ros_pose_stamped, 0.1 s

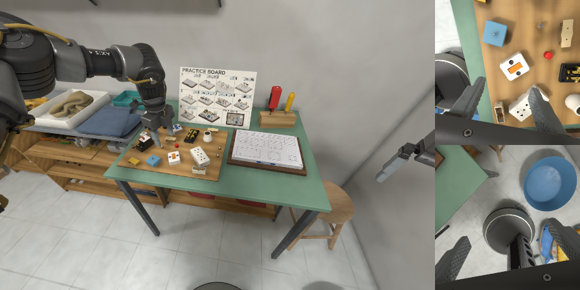R 311 -393 289, 0 1 -100, -63 -78 -1, 110. L 622 216 156, 0 0 -100, 88 -47 -1, 62. Base. Head 1 43. Camera 133 0 579, 73 1 -69, 1 -100 0
right_pose: {position: {x: 0.3112, y: -0.3932, z: 0.2888}, orientation: {x: -0.943, y: 0.333, z: 0.000, w: 0.007}}
right_gripper: {position: 0.1100}
left_pose: {position: {x: 0.6221, y: 0.2157, z: 0.1558}, orientation: {x: -0.857, y: -0.515, z: 0.001, w: 0.003}}
left_gripper: {position: 0.0624}
base: {forward: 0.0000, left: 0.0000, turn_left: 0.000}
head: {pan: 0.015, tilt: 0.755}

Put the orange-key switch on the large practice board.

right_pose: {position: {x: 0.3106, y: -0.4001, z: 0.2907}, orientation: {x: -0.941, y: 0.339, z: -0.001, w: 0.001}}
left_pose: {position: {x: 0.6303, y: 0.2098, z: 0.1206}, orientation: {x: -0.946, y: -0.325, z: 0.003, w: -0.001}}
